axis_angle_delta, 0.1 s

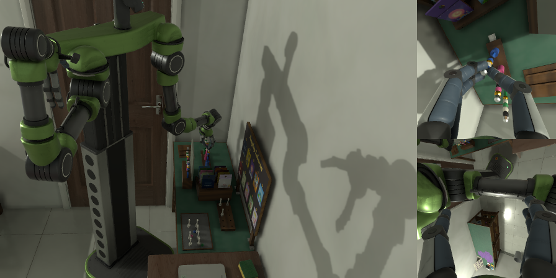R 188 -404 1703, -23 36 -90, 56 -71 -42, 126, tips 0 -75 146, 12 74 147, -12 74 147. L 131 604 889, 24 6 -97, -94 -23 -25, 0, tips 0 9 145, 12 -6 146, -12 -9 147. Base. Camera 1021 -940 2165, -42 71 -56, 83 55 9

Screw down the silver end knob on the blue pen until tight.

right position: 0.0 0.0 0.0
left position: 0.0 0.3 0.0; rotation: 0.01 0.01 -1.00 38.5; thumb: 0.0 -0.7 -0.3; index: 0.0 0.4 -0.2; middle: 0.0 0.7 -0.3
base: 0.0 0.0 0.0
